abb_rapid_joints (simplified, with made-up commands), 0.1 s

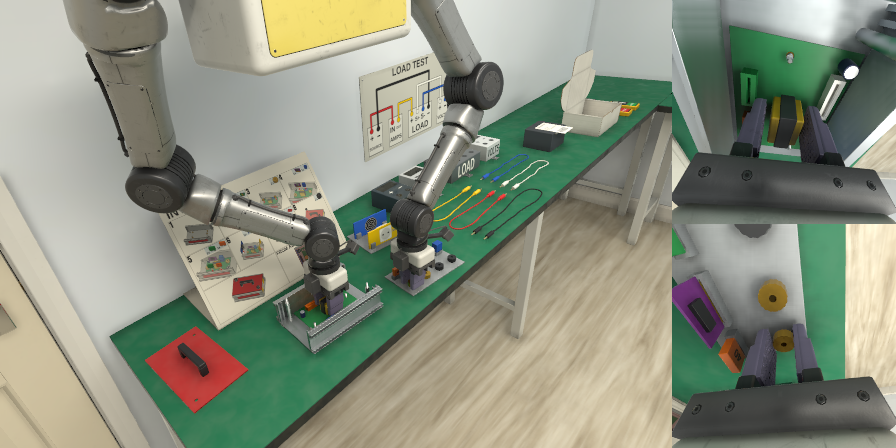R joints -14 37 -81 88 -11 -50 6, -37 -206 26, 0 0 -100, -99 10 0, 21. L joints 28 0 -135 78 23 -61 -147, 49 -9 38, 1 1 -100, -100 6 -1, 38. Torso joints 682. Base. Camera -550 444 694, 66 -55 -52, -68 -72 -10
T_ROB_R: MoveAbsJ [-13.6,37.2,-81.4,88.1,-11.1,-50.2,6.1], v10, fine, tool0;
T_ROB_R: g_MoveTo 20.8;
T_ROB_L: MoveAbsJ [27.9,0.0,-134.5,78.3,22.9,-60.9,-147.3], v10, fine, tool0;
T_ROB_L: g_MoveTo 37.6;
Set_torso [681.9];
Set_base [0.0,0.0,0.0];

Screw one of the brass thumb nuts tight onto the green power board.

T_ROB_R: MoveAbsJ [-13.8,37.9,-81.4,89.8,-11.0,-51.1,6.0], v80, fine, tool0;
T_ROB_R: g_MoveTo 14.8;
T_ROB_L: MoveAbsJ [28.5,0.3,-134.4,80.1,22.9,-62.0,-146.9], v80, fine, tool0;
